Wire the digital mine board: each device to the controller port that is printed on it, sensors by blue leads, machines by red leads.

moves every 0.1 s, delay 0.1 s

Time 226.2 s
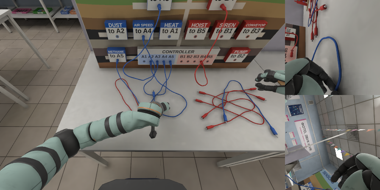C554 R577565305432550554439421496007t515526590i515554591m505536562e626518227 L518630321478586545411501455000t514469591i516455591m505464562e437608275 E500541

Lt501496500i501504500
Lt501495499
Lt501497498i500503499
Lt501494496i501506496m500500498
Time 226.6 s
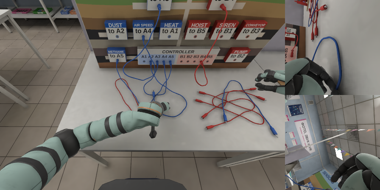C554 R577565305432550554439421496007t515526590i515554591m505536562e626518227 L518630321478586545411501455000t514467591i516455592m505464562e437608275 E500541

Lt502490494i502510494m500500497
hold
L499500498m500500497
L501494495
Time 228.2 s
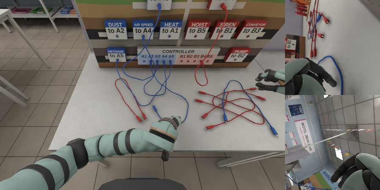C554 R577565305432550554439421496007t515526590i515554591m505536562e626517227 L527626303478586545411500455028t514488605i513431606m506463559e446613268 E500541

Lt499513497i500493498
Lt499505499
Lt499501500
hold
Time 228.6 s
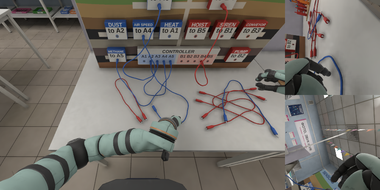C554 R577565305432550554439421496007t515526590i515554591m505536562e626517227 L527627303478586545411500455062t513511603i513411604m506464562e446613268 E500541

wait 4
L499496499
L499482499
L499466499
L499451499e521489509
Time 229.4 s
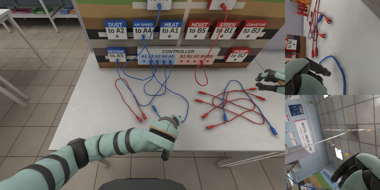C554 R577565305432550554439421497007t515526590i515554591m505536562e626517227 L526623303478587545411500455061t513511603i513411604m506464562e447613268 E500541

L499445499e520479521
L499464499e512482517
L499487500e504492506
Le501498502
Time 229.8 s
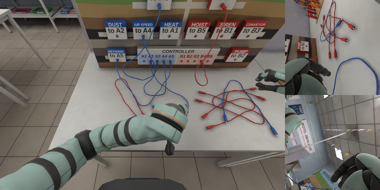C554 R577565305432550554439421496007t515526590i515554591m505536562e626517227 L526605303478587545410500456061t513511603i513411604m506464562e454607274 E500541

hold
hold
hold
hold
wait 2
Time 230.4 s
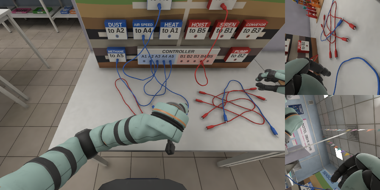C554 R577565305432550554439421497007t515526590i515554591m505536562e626517227 L526604303478586545411500455061t513511603i513411604m506464562e455606274 E500541

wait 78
L498488500t500493501i500510499e501491508
L496477502500501500500t500490499i500516492e501483516
L494478505500502500500t500487495i500516488e496481519
L493486507500502500500t500491494i500511489e489482519
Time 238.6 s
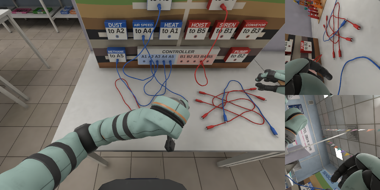C554 R577565305432550554439421496007t515526590i515554591m505536562e626517227 L525599304478586545410500456047t512504603i513426600m506464562e455603278 E500541

L495501505i501510494e484485515
L497513501500501500500t497501492i501510498e483490510
L498511499i501510500e489496505
Lt499500488i501507500e497499502
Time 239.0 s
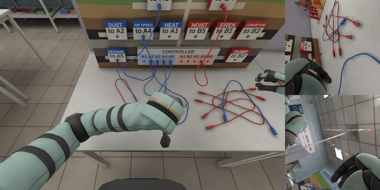C554 R577565305432550554439421497007t515526590i515554591m505536562e626517227 L524601306479586546409500458029t513493598i514440592m506464562e448597284 E500541

Lt500493492i501505500
Lt501489495i501504500
Lt501489498i500503500
Lt501490499 B502501500
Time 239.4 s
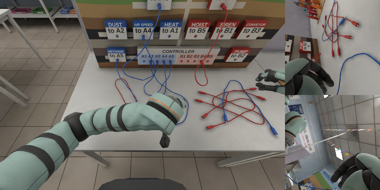C554 R577565305432550554439421497007t515526590i515554591m505536562e626517227 L524601306479586546409500458018t514485591i515446592m506464562e448597284 E500541

Lt501494500 B510507500
Lt500500499i501503499 B521516500
Lt500501500i500500501 B528521500
Lt500497500i500499500 B526520500
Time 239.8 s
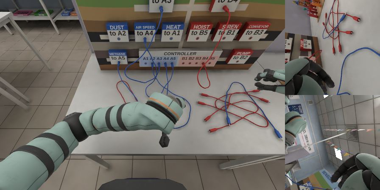C553 R576565306432550554439421496007t515526590i515554591m505536562e626518227 L523601307479586546409500458011t514479590i515448591m506464562e447597285 E500541

B517513500
Lt500498500i500500499
Lt500498499i500504499m500500499
Lt500499500i500500501m500500501
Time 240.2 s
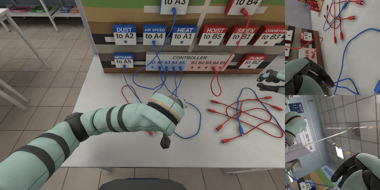C554 R577565304432550554439421496007t515526590i515554591m505536562e626516226 L524600305479586546409500458008t514476590i515448591m506464562e449597283 E500541

Lt500497499i500502499m499500500
Lt500499500i500498500m500500501
hold
hold
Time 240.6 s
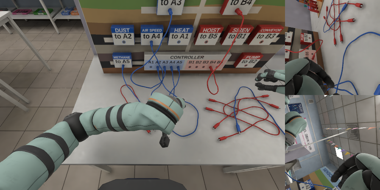C554 R577565305432550554439421497007t515526590i515554591m505536562e626517227 L524601306479586546409500458006t514474590i515448591m505464562e448597284 E500541

hold
hold
hold
L499515499e490496504
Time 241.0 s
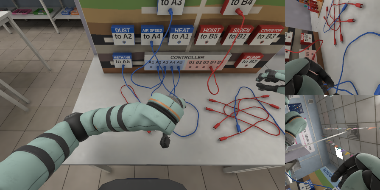C554 R577565305432550554439421496007t515526590i515554591m505536562e626517227 L524601306479586546409500458006t514474590i515447591m506464562e448597285 E500541

L500531499e485497503
L500533499e488504498
L500527498
L499515498
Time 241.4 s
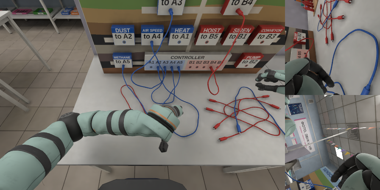C554 R577565305432550554439421497007t515526590i515554591m505536562e626517227 L525614305479586546409500458007t514474590i515447591m506464562e443598284 E500541

L499504499
hold
hold
L499511499
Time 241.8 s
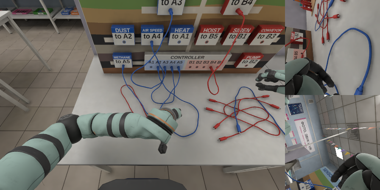C554 R577565305432550554439421496007t515526590i515554591m505536562e626517227 L525616306479586546409500458007t514474590i515447591m506464562e442598283 E500541

L499524499
L499525500
L499520500
L499516499
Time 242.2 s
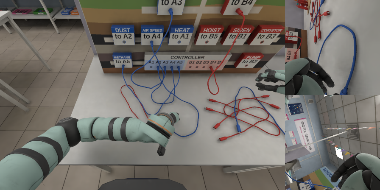C554 R577565305432550554439421497007t515526590i515554591m505536562e626517227 L525627306479586546409500458007t514474590i515447591m506464562e440601281 E500541

L499512499
L499506499
hold
Li500500501
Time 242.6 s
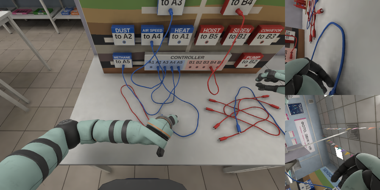C554 R577565305432550554439421496007t515526590i515554591m505536562e626517227 L525630306479586546409500458006t514474590i515447591m506464562e440602281 E500541

Lt500496501i500504501
hold
hold
Lt501497500i501504501
Li500504501
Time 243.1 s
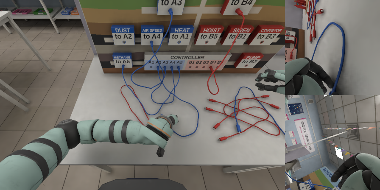C554 R577565305432550554439421496007t515526590i515554591m505536562e626517227 L525630306479586546409500458002t514471590i515449591m506464562e439602281 E500541

Lt501497500i500504501
Lt501497500i501504501
Lt501497500i501505500
Lt500499499i500502499
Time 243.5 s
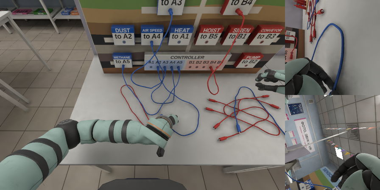C554 R577565305432550554439421496007t515526590i515554591m505536562e626517227 L525630306479586546409500458000t514468591i515452591m506464562e439602281 E500541

Lt501495497i501506497m500500498
Lt502490494i502510494m500500497
Lt502489494i502511495
L499496499m500500497
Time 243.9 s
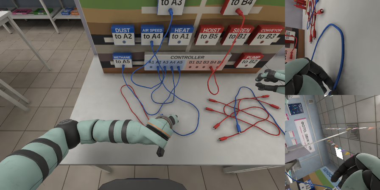C554 R577565305432550554439421497007t515526590i515554591m505536562e626517227 L525630306479586546409500458000t514467589i516453590m506464560e439602280 E500541

L499487499m500500497
L499475499t501492496i501508496e504492507
L499465498t501495498i500505498m500500497e506489509
L500461499t501496498i500504498e508489508
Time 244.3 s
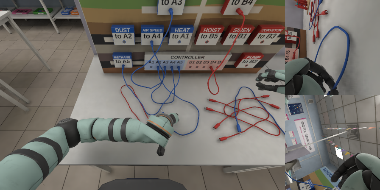C554 R577565305432550554439421497007t515526590i515554591m505536562e626517227 L525624306479586546409500458000t515467590i517454591m506464557e440600282 E500541

L500466499t501495497i500505497m500500497e509490507
L499476499t501495498i500505498
L499489499t501494497i501506497m500499498
Lt501495498i501505498
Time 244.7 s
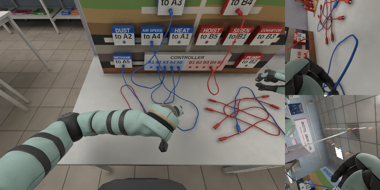C554 R577565305432550554439421496007t515526590i515554591m505536562e626517227 L525611306479586546409500458000t514468590i516454591m506464554e443597285 E500541

hold
L499498499m500499499
R496495501499501498500 L499487499
R490491506498503495500 L498468500500500499500e504482513
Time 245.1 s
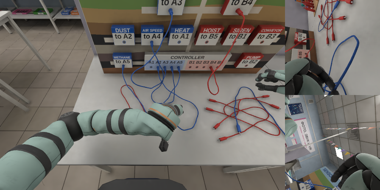C554 R577565305432550554439421497007t515526590i515554591m505536562e626517227 L525610306479586546409500458000t514468590i516454592m506462553e444596285 E500541

R484486512496505492500 L495453502500501498500e501467521
R478480517494507489500 L491444504500502497500e499465520
R475478519492508488500 L484442509501503495500e491472515
R475478519491509489500 L475447516501504492500t501493497i501506497e477483508
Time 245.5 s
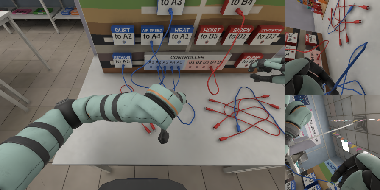C554 R570559312445563554429430508007t515526590i515554591m505536562e622511226 L522588307484587546408504460000t514468590i516454592m506462552e442582293 E500541

R476477520490509489500 L464458523501507488500t501492496i501507496e461500498
R475477521489510489500 L455473530501509484500t502491495i502508495e449519485
R474477522488511490500e467468517 L450489536501510482500t502490494i502509494e448532474
R474477521488510492500e459466518 L450500540501511482500t502489494i501510494e456536467
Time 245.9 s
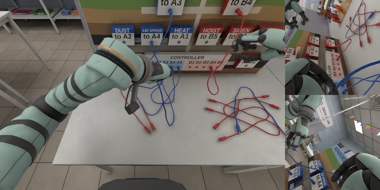C554 R561552320462578550421444526007t515526590i515554591m505536562e616503229 L509574317503588548407520470000t514467590i517454592m506462552e428584291 E500541

R475479520487510493500e460472519 L453506543501510483500i499510494e470531469
R475480520486510493500e475487521 L457508546500509485500e483522476
R479482518488510495500e490499522 L465509549500507487500t503489494
R484484515491509497500e496505521 L475508552500506490500
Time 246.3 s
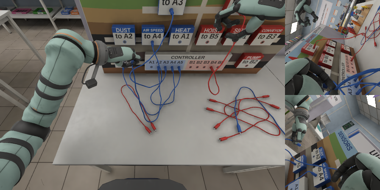C554 R551543329479591536421462548007t515526590i515554591m505536562e601491237 L490575336533583545411543485000t513467590i516454591m506462552e415596279 E500541

R488487512492508498500e498507520 L484505548500504494500
R491489510493506499500e499507518 L492502537
R494492505496504499500e500505513 L498500523501500500500
R498496500e500503507 L500499508
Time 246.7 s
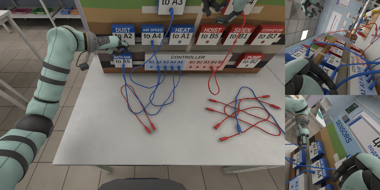C554 R545538335486596526426473561007t515526590i515554591m505536562e599493244 L482577356545579541416553490000t513467590i516454591m506462552e418593282 E500541

R499498498500501500500e500502503
Re499501503 Lt502492496i501507496
Lt502495498i501505498
R500499499
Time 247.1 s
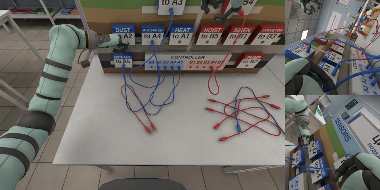C554 R544537336488596525427474563007t515526590i515554591m505536562e599494246 L482577359545579542416553490000t513467590i516454591m506462552e419592283 E500541

Li501505497
L501499499
R500499498
hold
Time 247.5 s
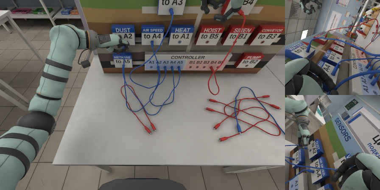C554 R544537336488596525427474563007t515526590i515554591m505536562e599494245 L482578359544579542416553490000t513467591i516454592m506462552e419592283 E500541

R500499499
hold
L500499500
L499500502
L499501505
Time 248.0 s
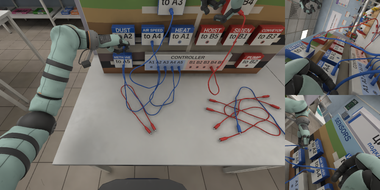C554 R544537336488596525427474563007t515526590i515554591m505536562e599494246 L482578360544579542416553490000t513467590i516454592m506462552e420592283 E500541

L499501505
L499499503
L499498502
L499497503
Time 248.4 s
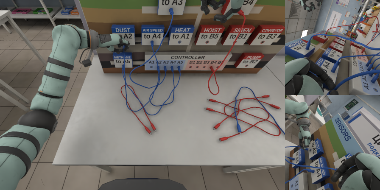C554 R544537336488596525427474563007t515526590i515554591m505536562e599494245 L482579362545579542416553490000t513467590i516454592m506462552e421591284 E500541

L499495504
L498494505
L498496506
L499498507t502493496i502507496
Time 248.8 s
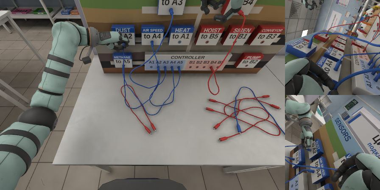C554 R544537336488596525427474563007t515526590i515554591m505536562e599494246 L481577364545579542416553490000t514467590i516454592m506462552e421590286 E500541

L500499507t502492496i502508496
L500499508t501491495i501509495
Lt500490495i500510495
L499500503t500489494i500511494
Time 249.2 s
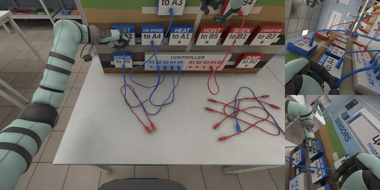C554 R544537336488596525427474563007t515526590i515554591m505536562e599494246 L481577367545579542416553491000t516467590i517454592m506462552e423588288 E500541

Lt501488494i502511493
hold
hold
L499500505
L499500507
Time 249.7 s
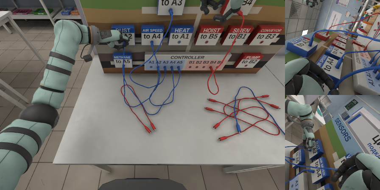C553 R544537336488596525427474563007t515526590i515554591m505536562e599494247 L481577367545579542416553491000t515467590i516454591m506462552e423588289 E500541

L499500507
hold
L498500501
L498499496
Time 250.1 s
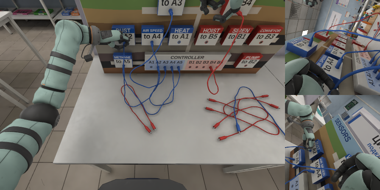C553 R544537337488596525427474563007t515526590i515554591m505536562e599494248 L482577368545579542415553491000t515468590i516455591m506462552e423588289 E500541

L498499496
L499498496
hold
Lt501490495i502510494
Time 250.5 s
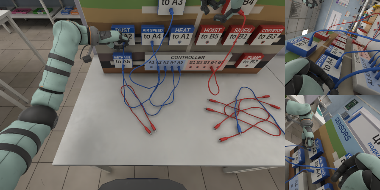C554 R544537336488596525427474563007t515526590i515554591m505536562e599494245 L481577365544579542415553490000t514467590i516454592m506462552e422589286 E500541

hold
Lt501494496i501506496m500501502
R500498498 Lt501502499i500499499m500501505
Lt501507500i499493499m500501508
Lt501507501i499493500m499499506
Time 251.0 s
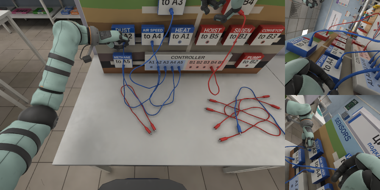C554 R544537336488596525427474563007t515526590i515554591m505536562e600494245 L481577365544579542416553490000t514468590i516453592m506463556e422589286 E500541

Lt500506500i499494500m499500505
L499498499t500503500i500498500m500500502
Lt500501500
R500499498 L498497497m500500501
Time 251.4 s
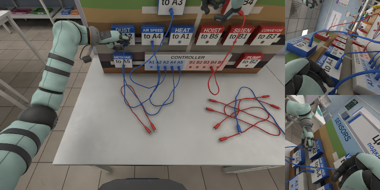C554 R544537336488596525427474563007t515526590i515554591m505536562e600494246 L481577365544579542416553490008t515475590i515446591m505463561e422589287 E500541

R505503493504497501500 L491488486500500499500
R511507487508494502500 L483478474
R517512481511491504500 L474476463502500498500
R522517476514489505500 L466477456503501496500
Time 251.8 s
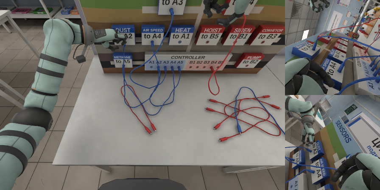C554 R547539333485594530425469558007t515526590i515554591m505536562e606497243 L477573360545579542416553490008t515475590i515446591m505463562e417589284 E500541

R524519474515488506500 L461482454504501494500
R525519474515488508500 L458488453504501493500e470518464
R526520474514488509500 L456493454504501492500e474520460
R527521473513489510500e526560473 L455496454504501492500e477519456
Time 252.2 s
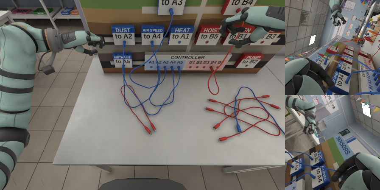C554 R556548324469583546421451535007t515526590i515554591m505536562e627520234 L461565340551572547421560494008t515475590i515446591m505463562e401595271 E500541

R527521473512489511500 L454498454504502491500e481518454
R526521473511489511500 L454500455504501491500e485517453
R525521475509490512500 L454501455504501491500e490516452
R524520477508491513500 L455502457504501491500e494514454
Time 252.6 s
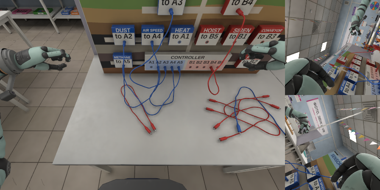C554 R568557313448566555426433511007t515526590i515554591m505536562e636549222 L441564321560561552429571499008t515475590i515446591m505463562e392604250 E500541

R519516481506493510500 L461502463503500492500e496510461
R514511487503495507500 L470501471502500494500e498506471
R508505493501497504500 L483500484
L494500495500501499500
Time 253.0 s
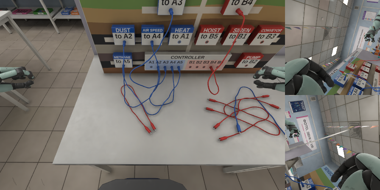C554 R576564305433551554438422497007t515526590i515554591m505536562e634568214 L425564305566551555438578502008t515475590i515446591m505463562e390609233 E500541

hold
hold
hold
B502494493
